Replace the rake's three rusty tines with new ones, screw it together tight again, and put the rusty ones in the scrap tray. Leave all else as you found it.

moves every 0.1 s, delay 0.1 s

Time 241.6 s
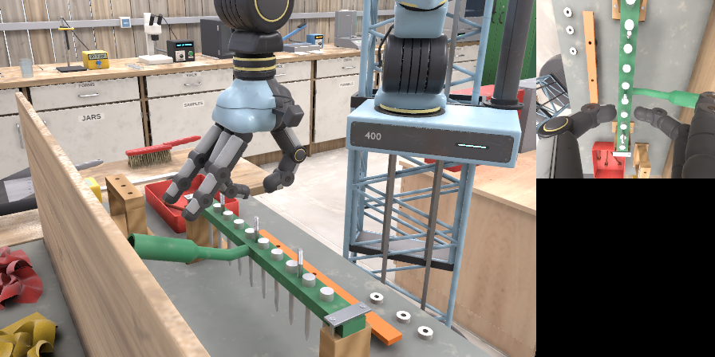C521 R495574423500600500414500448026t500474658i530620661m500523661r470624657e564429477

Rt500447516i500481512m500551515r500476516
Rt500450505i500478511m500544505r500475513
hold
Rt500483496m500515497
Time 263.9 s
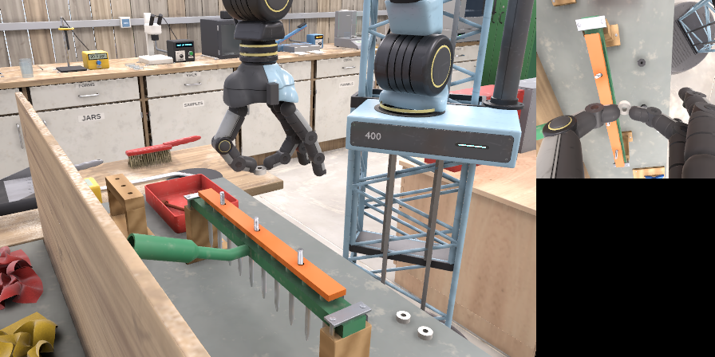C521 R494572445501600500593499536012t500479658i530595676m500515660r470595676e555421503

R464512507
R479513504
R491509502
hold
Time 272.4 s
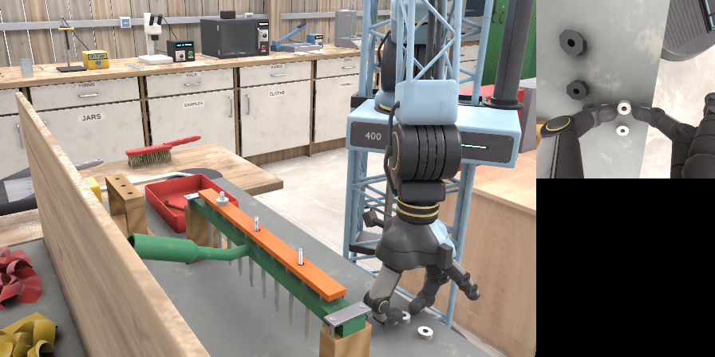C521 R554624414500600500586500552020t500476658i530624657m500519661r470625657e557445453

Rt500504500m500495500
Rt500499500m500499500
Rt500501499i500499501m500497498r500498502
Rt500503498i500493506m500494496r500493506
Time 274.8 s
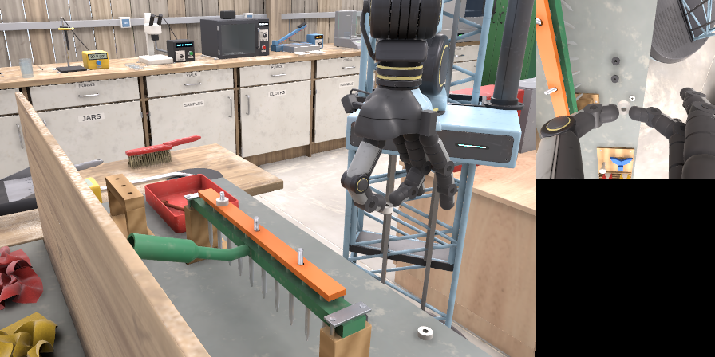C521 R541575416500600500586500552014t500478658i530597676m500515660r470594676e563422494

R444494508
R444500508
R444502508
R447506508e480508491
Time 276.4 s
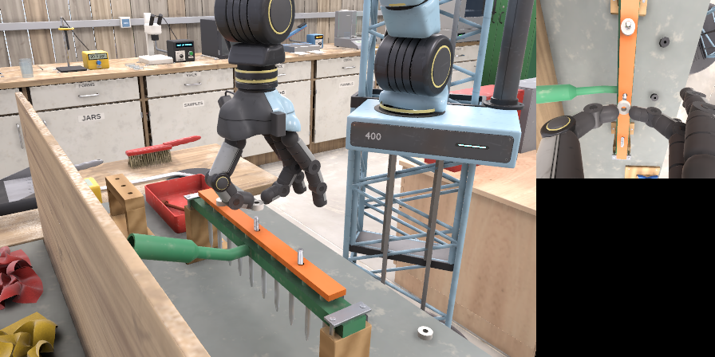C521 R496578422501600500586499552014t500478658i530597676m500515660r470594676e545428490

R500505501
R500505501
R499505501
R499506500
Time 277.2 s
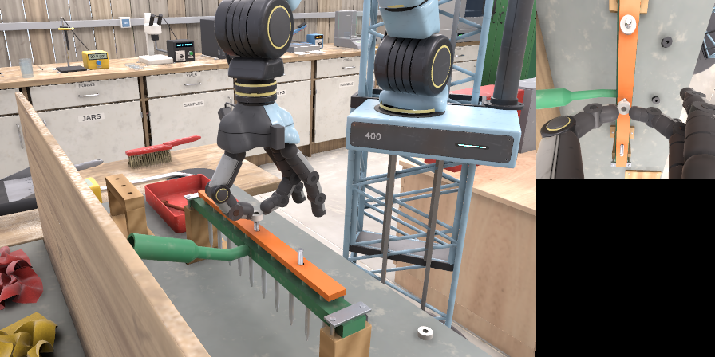C521 R495583423501600500586499552014t500478658i530597676m500515660r470594676e542430488

R500505500
R500505500
R500506500
R500506500
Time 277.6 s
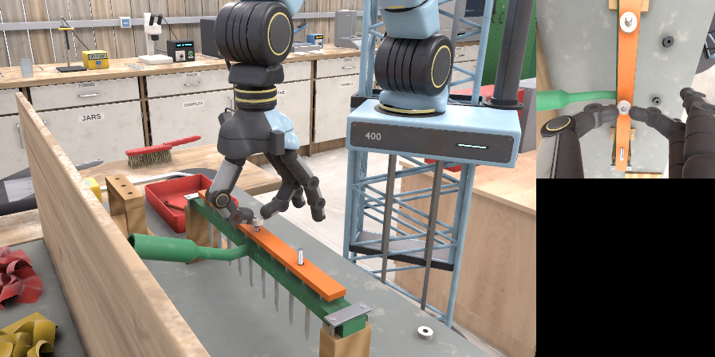C521 R495585423500600500586500552014t500478658i530597676m500515660r470594676e541430487

R500505500
R500504500
hold
Rt500505498i500499500m500492496
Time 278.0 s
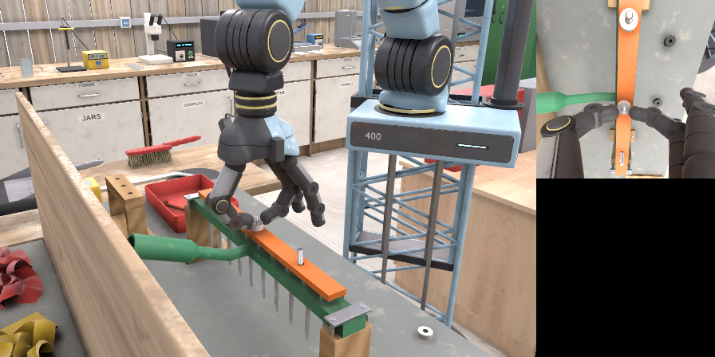C521 R495587423501600500586499552014t500478658i530597676m500515660r470594676e540431486

hold
hold
Rt500503499m500495498
Rt500500499m500499500
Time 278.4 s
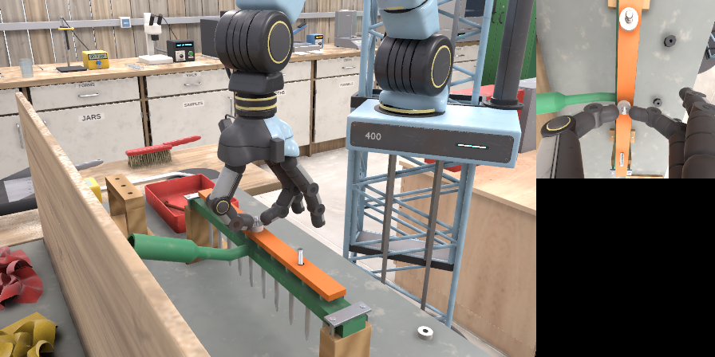C521 R495587423501600500586500552014t500478658i530596676m500515660r470594676e540431485

Rt500499500m500501500
hold
Rt500498500m500502500
Rt500496500i500512494m500506500r500512494
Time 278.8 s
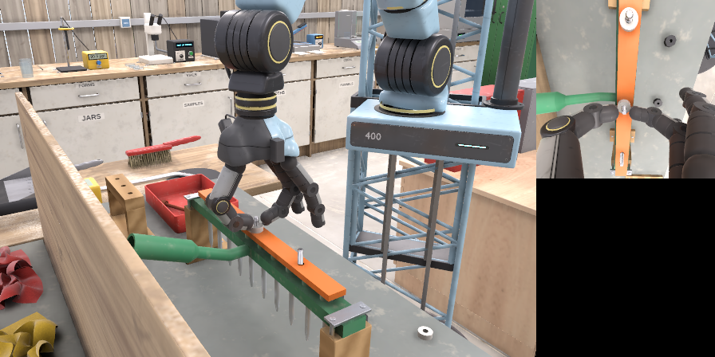C521 R495587423500600500586500552015t500477658i530596676m500516661r470594676e540431485

Rt500494500i500519489m500509500r500517491
Rt500493500i500521486m500509500r500521488
Rt500496500r500515491
Rt500499500i500510492r500512492
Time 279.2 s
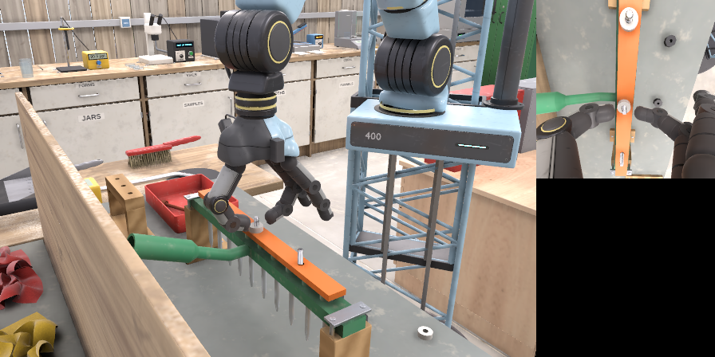C521 R495587423501600500586500552030t500471658i530616664m500525661r470613666e540431485

Ri500506495m500501499r500508493
Ri500504496
R501496500r500504496
R501486501i500502499r500503497
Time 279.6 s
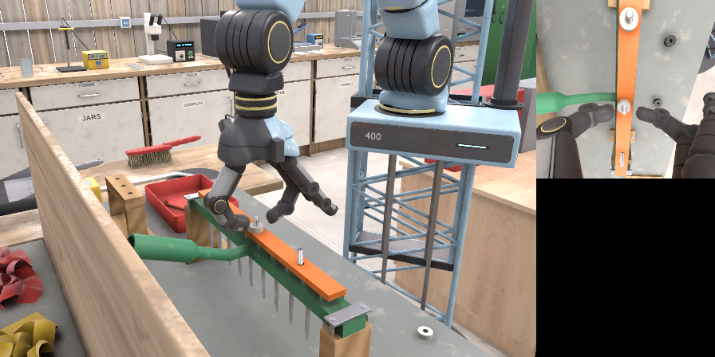C521 R495587423501600500586500552032t500471658i530623658m500526660r470619662e540431485

R507476499r500503497
R519471495
R534474490r500503497
R547482486r500503497
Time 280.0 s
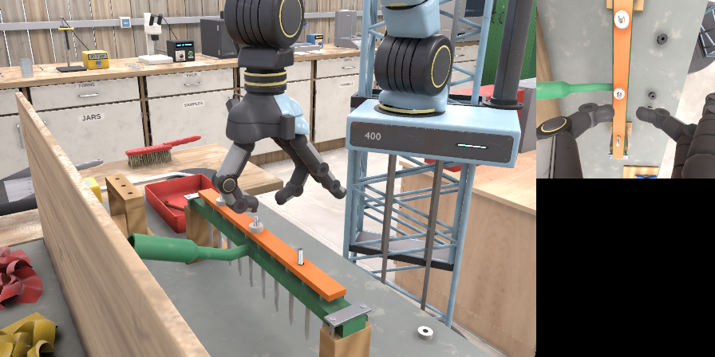C521 R500577422500600500586500552032t500471658i530625657m500526660r470618663e546428490

R553490485
R555495484
R555498484
R556502484r500506495
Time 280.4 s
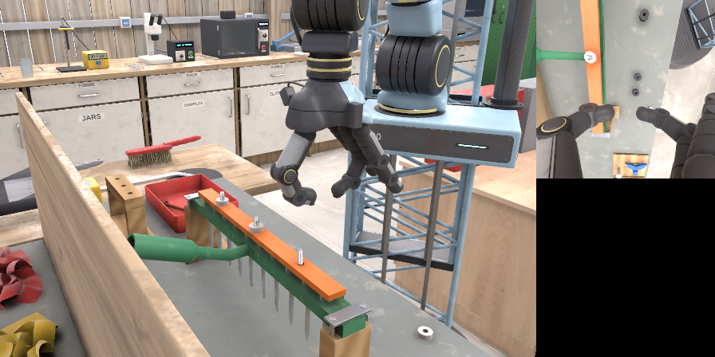C521 R523573415500600500586500551032t500471658i530625657m500526660r470615665e556424492

R554509484
R552517485e513504482
R547526486r500505496
R541536488r500505496
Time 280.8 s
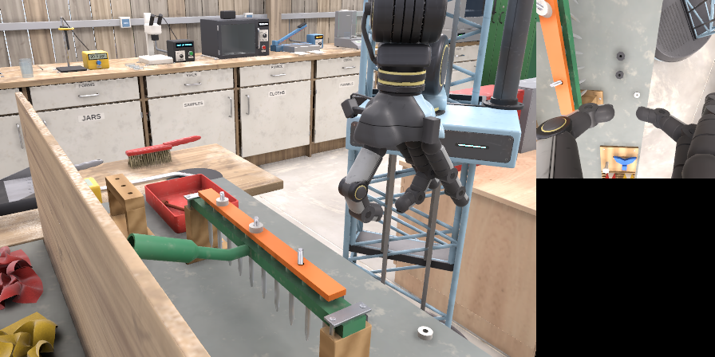C521 R545578409500600500586500551032t500471658i530625657m500526660r470618663e562424488

R532545490r500505496
R524551493r500504496
R517553495
R510552497
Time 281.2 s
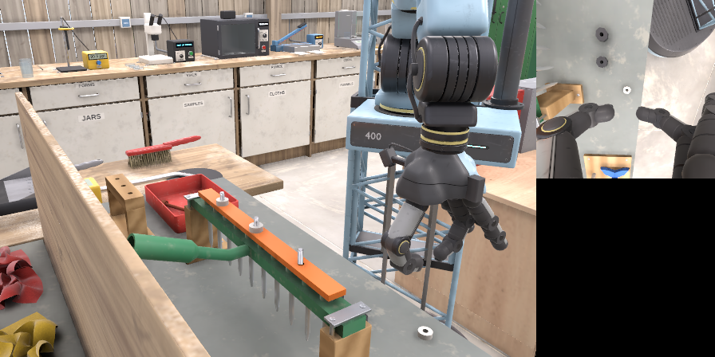C521 R558597405500600501586500551032t500471658i530625657m500526660r470623658e563431472

R505546498
R502535499
R500521500
R500508501
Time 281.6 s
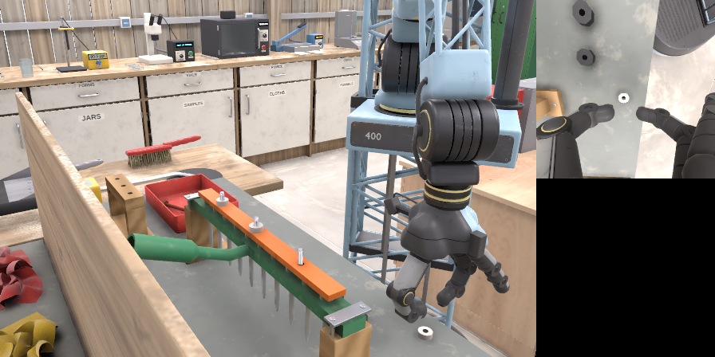C521 R560615404500600501586499551032t500471658i530625657m500526660r470624657e562441457

hold
R500499500
hold
R500504500
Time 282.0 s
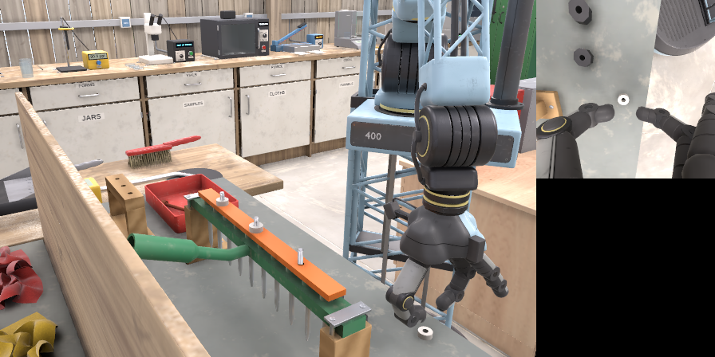C521 R560616404500600500586500552032t500471658i530625657m500526660r470624657e561442455

R500512500
R500518500
R500518500
R499513500e504509489
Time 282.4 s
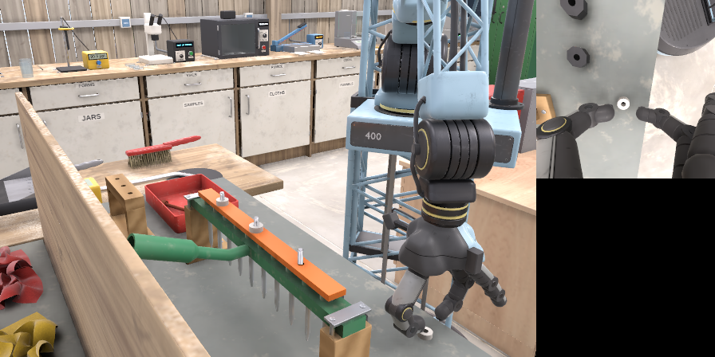C521 R560621404500600500586499552032t500471658i530625657m500526660r470624657e561445452

R499506500e504504494
Re502501498
hold
hold
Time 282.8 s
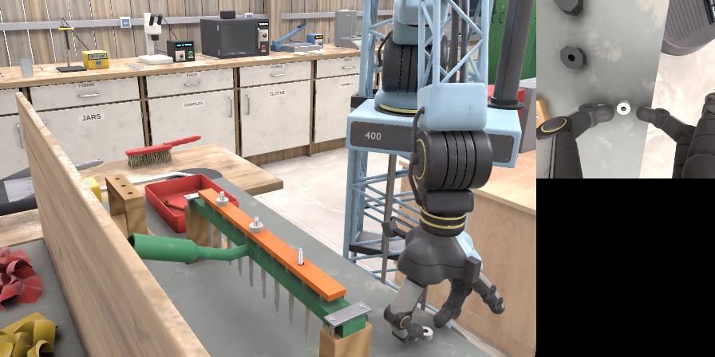C521 R560624404500600500586500552032t500471658i530625657m500526660r470624657e562447449

Rt500503500m500497500
R500500500t500505500m500495500
Rt500505500
Rt500504500m500495500
Rt500503500m500495500
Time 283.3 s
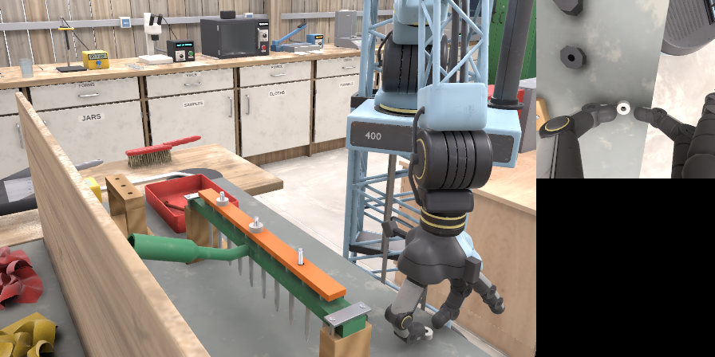C521 R560624404500600500586500552023t500475658i530625657m500522660r470624657e562447449

Rt500503500m500495500
Rt500503500m500495500
Rt500504500m500495501
Rt500504499m500495500
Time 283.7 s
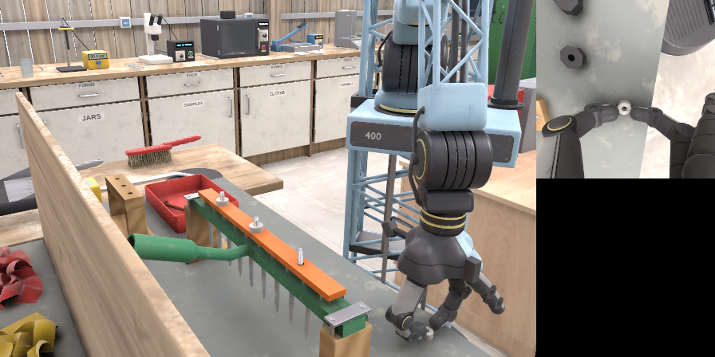C521 R560624404500600500586500552015t500478658i530625657m500516660r470624657e562447449

Rt500500499m500498499r500500501
Rt500502498i500497503m500495496r500495504
Rt500503497i500493506m500493495r500493506
Ri500493506r500489509
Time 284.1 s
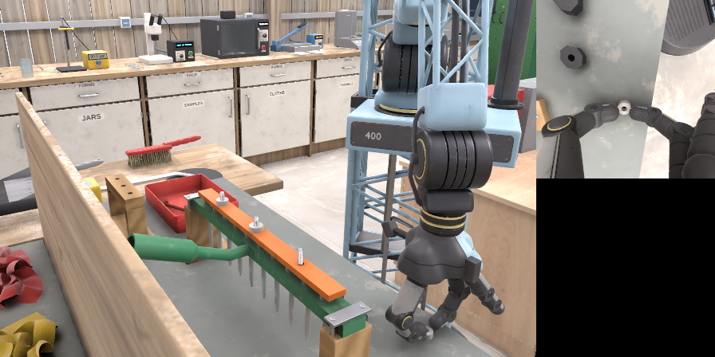C521 R560624404500600500586500552014t500478658i530623658m500515660r470621660e562447449

Rt500506498i500492506m500493497r500493505
Ri500492506r500495503
Ri500492506r500498501
Ri500492505m500492496r500501499
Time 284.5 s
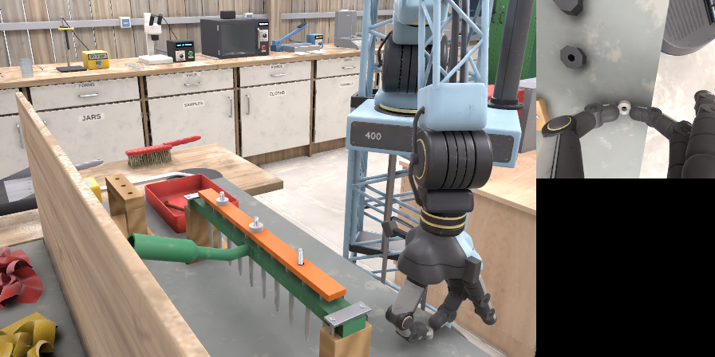C521 R560624404500600500586500552014t500479659i530613666m500516660r470606672e562447449

R500495500t500505497i500492505
R500485500
R500472501i500493504
R500458501
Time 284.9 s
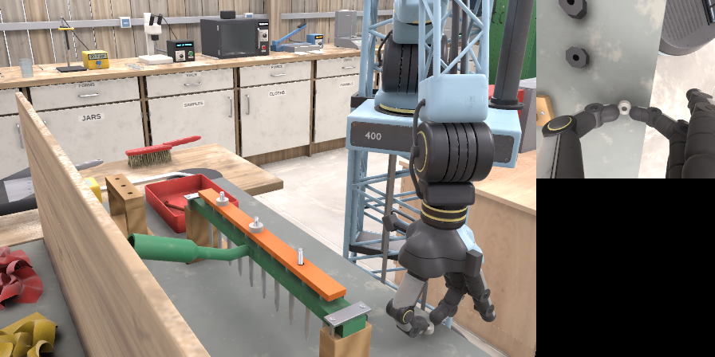C521 R560620404500600500586500552014t500479659i530605672m500516660r470603673e562446451

R500448500
R499443500i500497501r500505497
R496443500
R491444499i500497501
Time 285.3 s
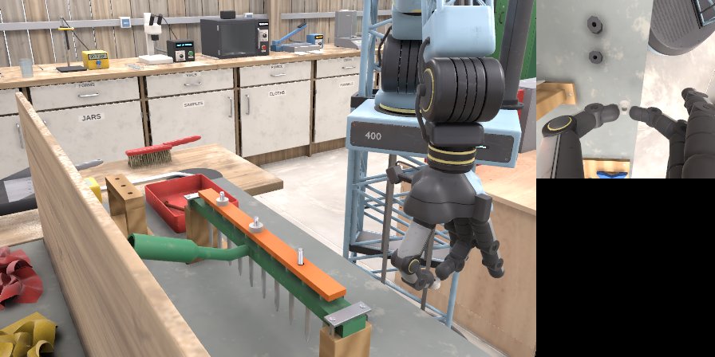C521 R560598404500600500586500552014t500479659i530599675m500516660r470604673e563434467

R483446497i500496502
R473451495e502487530
R461461494
R451474492
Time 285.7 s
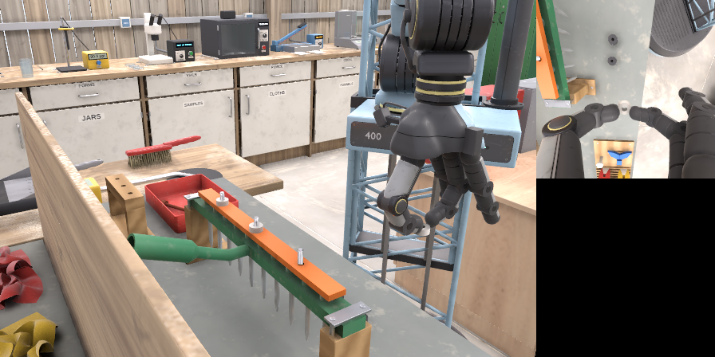C521 R551576403500600500586500552014t500479659i530595676m500516660r470608670e565426483

R445486490
R443495490
R444502490
R446507491
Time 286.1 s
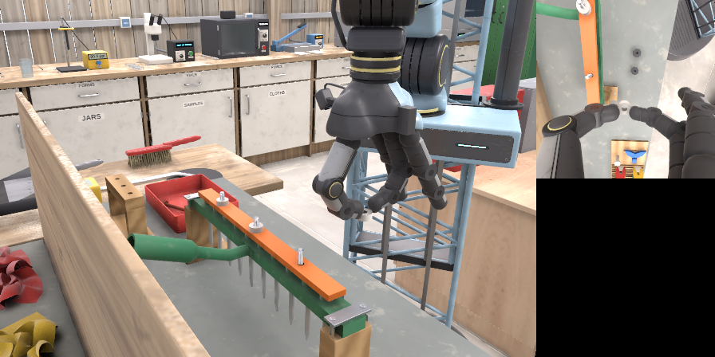C521 R529571399501600500586499552014t500479659i530595677m500516660r470608670e558427484

R454511493
R470513495
R485511497
R496507499
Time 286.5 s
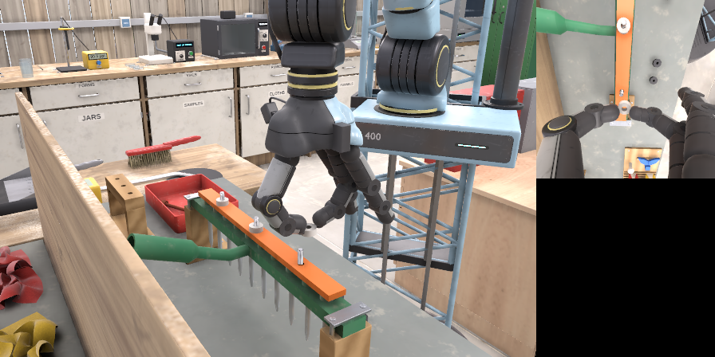C521 R512576396501600501586499552014t500479659i530595677m500516660r470608670e548432478

R499502500
hold
hold
hold
R500502501
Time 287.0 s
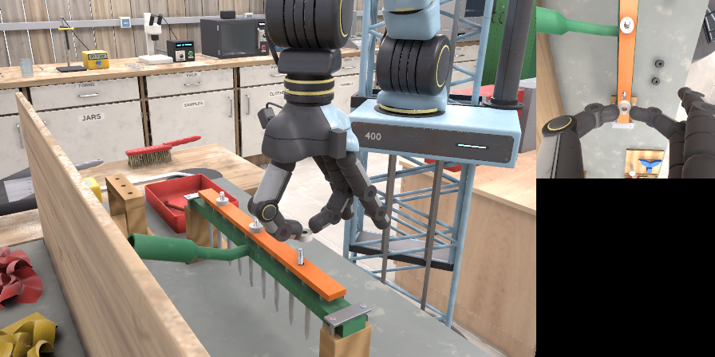C521 R512577396500600500586500552014t500479659i530595677m500516660r470608670e547433477

R499505502
R498506502
R498505502
R499505502
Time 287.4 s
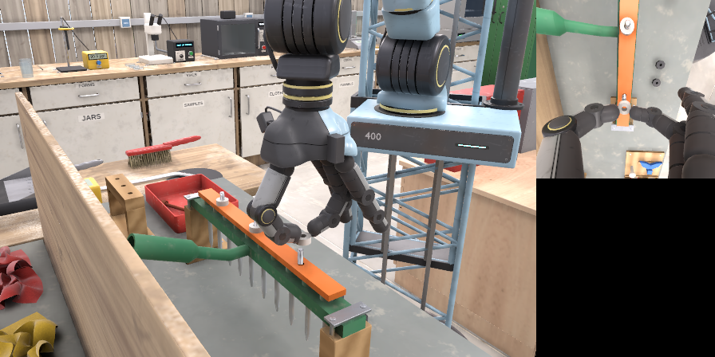C521 R511579397501600500586499552014t500479659i530595677m500516660r470608670e547433477

R499505501
R499505501
R499505501
R499505501
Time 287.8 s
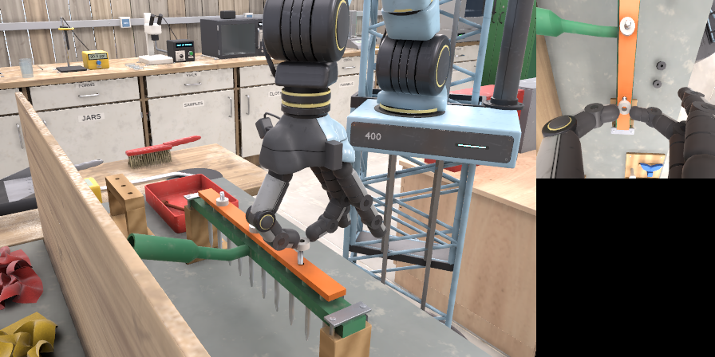C521 R511581397501600500586499552014t500479659i530595677m500516660r470608670e546434476

R499505500
R500505500
R500506500
R500506500
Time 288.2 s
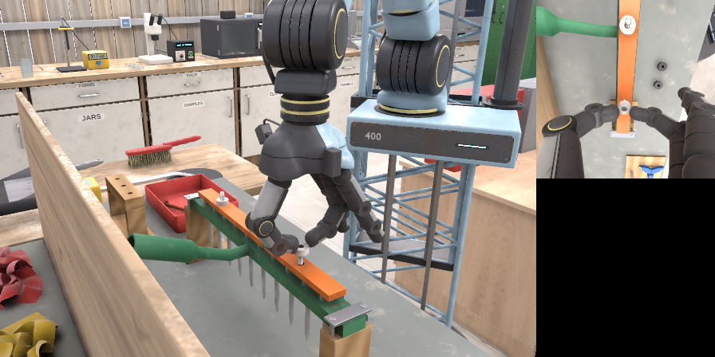C521 R511583397501600500586499552014t500479659i530595677m500516660r470608670e545435475

R500506500
R500505500
R500505500
R500505500
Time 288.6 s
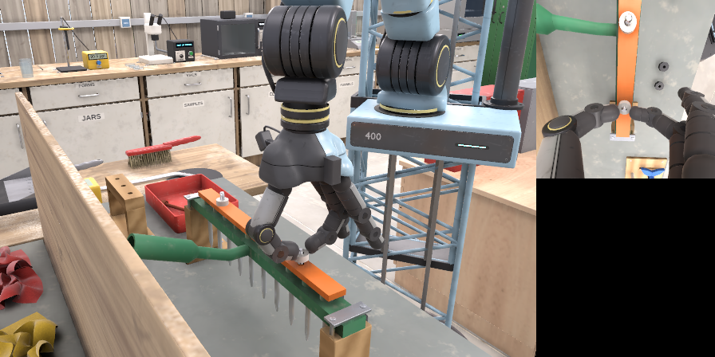C521 R511586397500600500586500552014t500479659i530595677m500516660r470608670e544436474

R500504500
R500502500
hold
hold
Rt500504498m500493496
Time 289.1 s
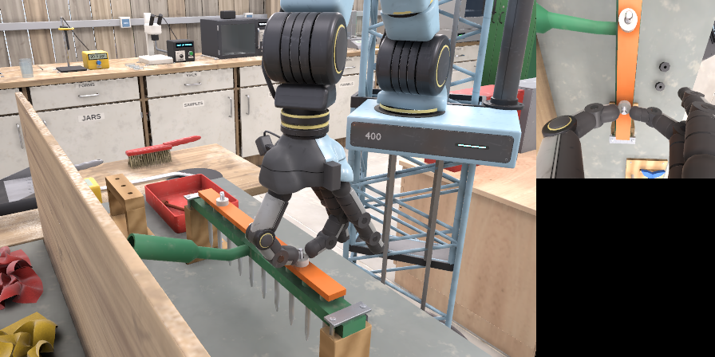C521 R511587397500600500586500552014t500479659i530595677m500516660r470608670e544436473

Rt500501499m500497499
Rt500499500m500501500
hold
Rt500499500m500502500
Rt500497500i500510495m500504500r500506496
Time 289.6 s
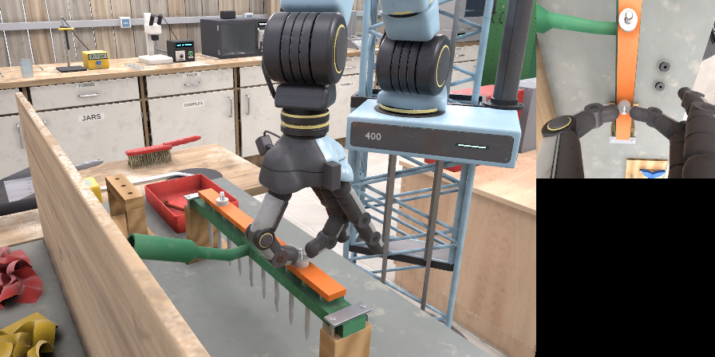C521 R511587397500600500586500552015t500478659i530595677m500516660r470608670e544436473

Rt500494500i500517491m500507500r500507495
Rt500494500i500521487m500508500
Rt500496499i500518487r500506496
Ri500512491r500505496
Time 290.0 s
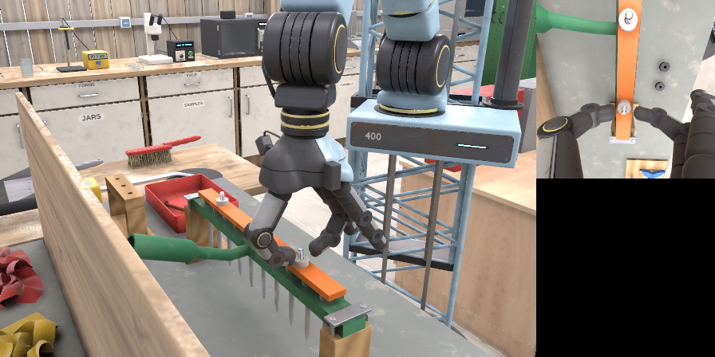C521 R511587397500600500586500552027t500473659i530613666m500524661r470614666e544436473

Ri500508493r500506495
Ri500504496r500509493
R500499500i500502498
R500493500i500503497
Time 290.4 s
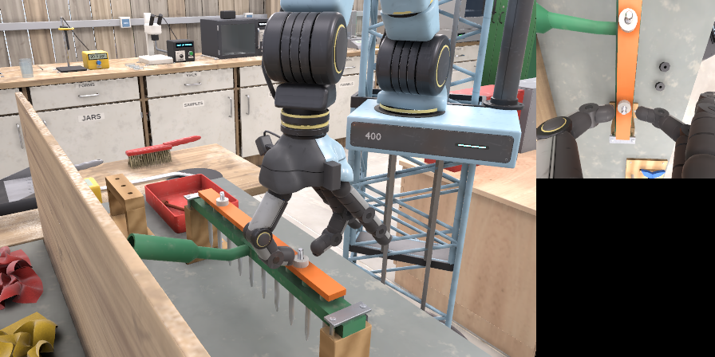C521 R511587397500600500586500552030t500472657i530620661m500525661r470622659e544436473

R500484500t500501500i500503497
R500474501i500505496e511490511
R500469501i500505496
R500471500
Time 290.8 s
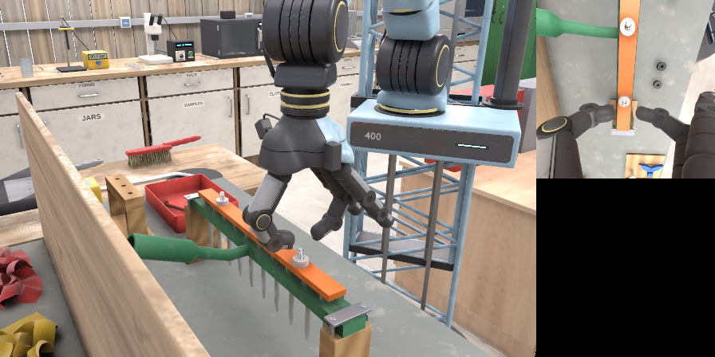C521 R511579398500600500586500552030t500472657i530621661m500526661r470623658e546434476

R500479500i500503497
R500489500
hold
hold
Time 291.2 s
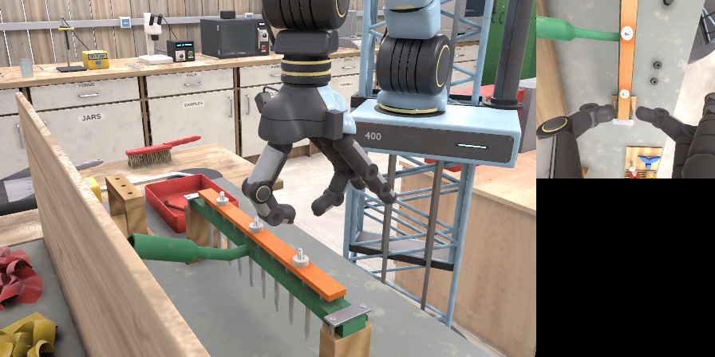C521 R511572397500600500586500552030t500472657i530624657m500526661r470623658e549431480

hold
Rt500500501
Rt500494507i500496503m500506505r500498502
Rt500477517i500486511m500525516r500488509
Rt500454520i500475517m500548519r500481514
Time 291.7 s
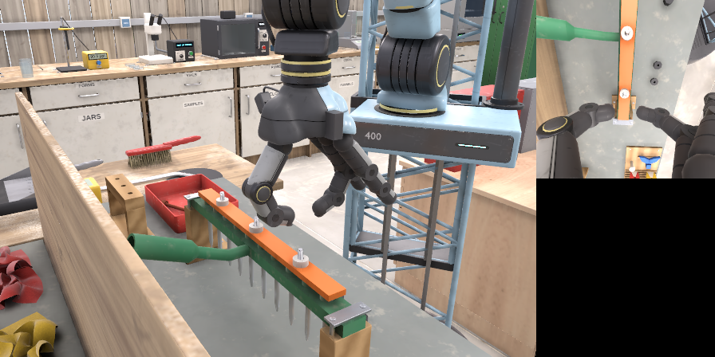C521 R511572397500600500586500552037t500469662i530622659m500529664r470622659e549431480

Rt500448513i500472517m500553511r500476515
Rt500460503i500479511m500534502r500478511
Rt500475496m500517498
Rm500508498r500493503
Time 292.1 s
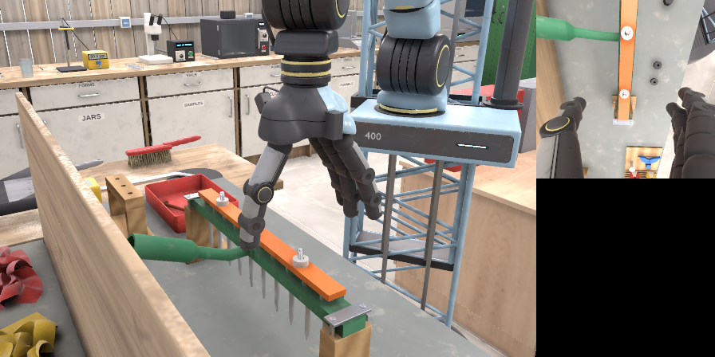C521 R511572397500600500586500552145t500415679i530593677m500584680r470595676e549431480

hold
Rt500499499i500498500m500500499r500497500
R504500502t500504499i500494500m500495499r500494500
R508500504t500508500i500492500m500492500r500492500
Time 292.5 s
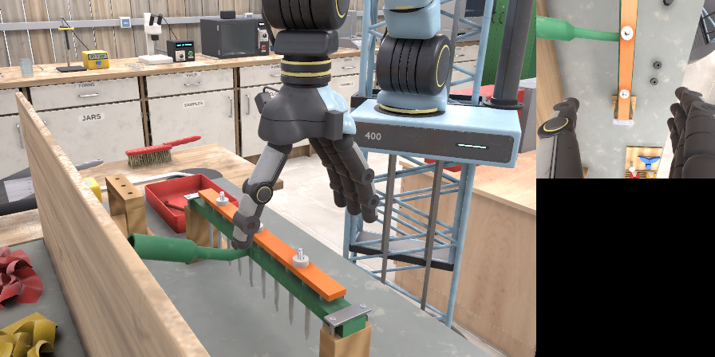C521 R511572397500600500586500552152t500409676i530589678m500588678r470589678e549431480

R513500507t500510500i500491500m500491500r500491500
R517500510t500510500i500490500m500491500r500490500
R522499513t500509500i500490500m500490500r500490500
R526500515t500507500i500490500m500490500r500490500
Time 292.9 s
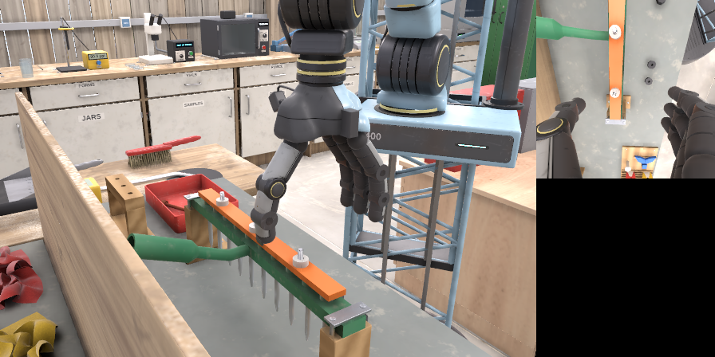C521 R517572401500600500586500552132t500421676i530577678m500576678r470576678e551429482

R528501516t500506500i500490500m500489500r500489500
R528504516t500506500i500489500m500489500r500489500
R528508515t500507500i500489500m500489500r500489500
R526513514t500508499i500489500m500489500r500489500
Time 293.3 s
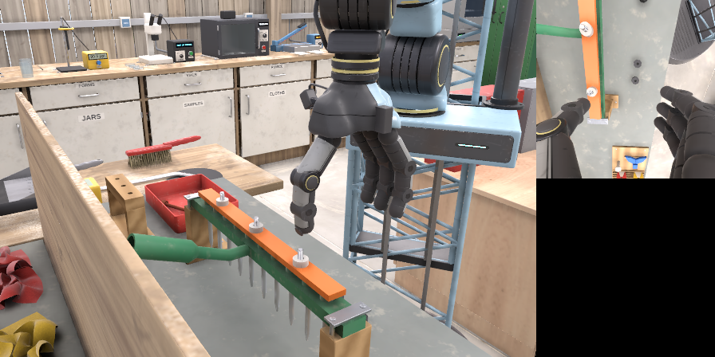C521 R528573407500600500586500552111t500428677i530564678m500563678r470563678e557425487

R522519512t500508499i500489500m500489500r500489500
R517524510t500509499i500488500m500489500r500489500
R511528507t500510500i500488500m500488500r500489500
R506530504t500510500i500488500m500488500r500488500
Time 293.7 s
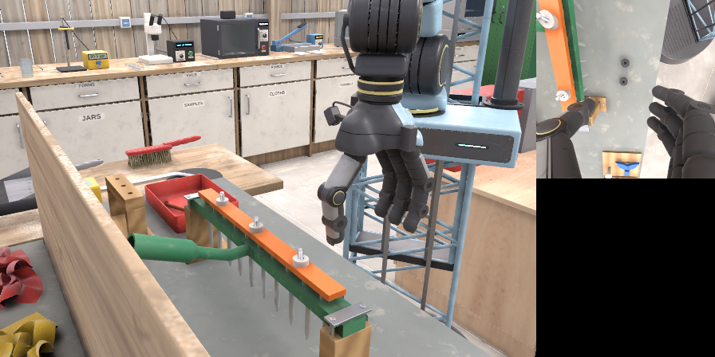C521 R537581412500600500586500552089t500437676i530550678m500549678r470550678e559425487

R503530502t500511500i500489500m500488500r500488500
R501528500t500510500i500489500m500489500r500488500
R500527500t500510500i500488500m500489500r500489500
R500527500t500511500i500495500m500494500r500494500
